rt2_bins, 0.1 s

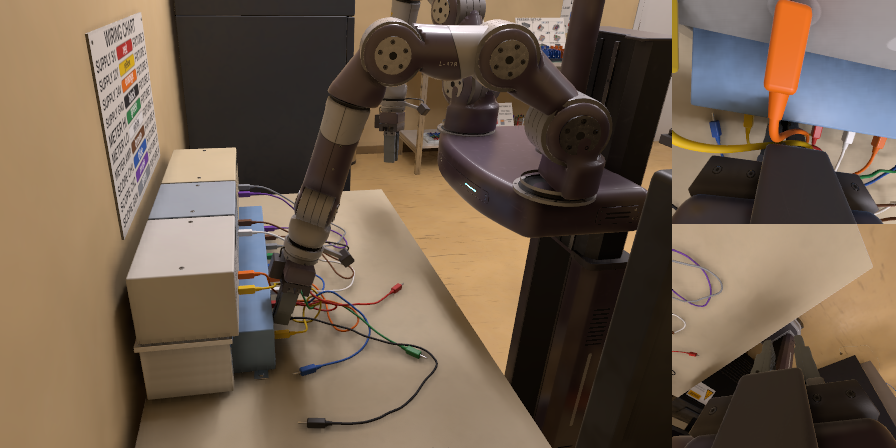R 168 -413 963, 3 17 -98, -48 -86 -16, 30. L 510 120 849, 30 1 -95, 0 -100 -1, 11. Base. Camera 551 933 1415, -15 -89 -43, -99 16 1

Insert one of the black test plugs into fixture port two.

0 128 128 128 128 128 128 174 128 127 128 128 128 128 255 128 128 128
